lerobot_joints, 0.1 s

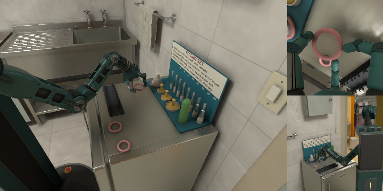R joints -64 33 93 -21 -77 -158, 372 479 47, 18 14 -97, -77 -60 -23, 61, tips 0 -62 157, 23 13 135, -25 14 136. Torso joints 613. Base. Camera 600 -256 588, -19 77 -61, 97 25 2
{"j1.pos": -64.1, "j2.pos": 33.1, "j3.pos": 92.8, "j4.pos": -21.4, "j5.pos": -76.5, "j6.pos": -158.2, "grip.pos": 42, "thumb_x.pos": 0.0, "thumb_y.pos": -61.5, "thumb_z.pos": 157.5, "index_x.pos": 23.2, "index_y.pos": 13.4, "index_z.pos": 135.3, "middle_x.pos": -24.9, "middle_y.pos": 14.4, "middle_z.pos": 136.3, "t1.pos": 612.6, "forward.pos": 0.0, "left.pos": 0.0, "turn_left.pos": 0.0}

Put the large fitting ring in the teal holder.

{"j1.pos": -62.9, "j2.pos": 40.6, "j3.pos": 85.3, "j4.pos": -21.0, "j5.pos": -74.2, "j6.pos": -158.1, "grip.pos": 31, "thumb_x.pos": 0.0, "thumb_y.pos": -59.0, "thumb_z.pos": 158.3, "index_x.pos": 20.8, "index_y.pos": 13.7, "index_z.pos": 134.3, "middle_x.pos": -22.9, "middle_y.pos": 14.4, "middle_z.pos": 135.6, "t1.pos": 612.6, "forward.pos": -0.1, "left.pos": 0.0, "turn_left.pos": 0.0}
